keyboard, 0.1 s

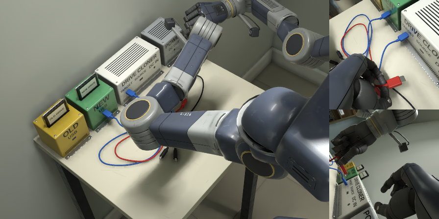R -13 983 1057, -85 49 -18, -29 -73 -62, 11, tips 15 29 125, 15 65 125, 6 44 74, -10 41 66, -21 39 60. L -43 1051 920, 3 90 43, 69 -33 64, 0, tips 17 -36 106, 19 -53 108, 6 -45 62, -10 -42 56, -22 -42 51. Base. Camera 1112, -6 78 62, 100 7 0

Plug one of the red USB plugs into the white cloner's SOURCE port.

R> w1 j1 x1 L> a10 f7 s2 k3 q1 j3
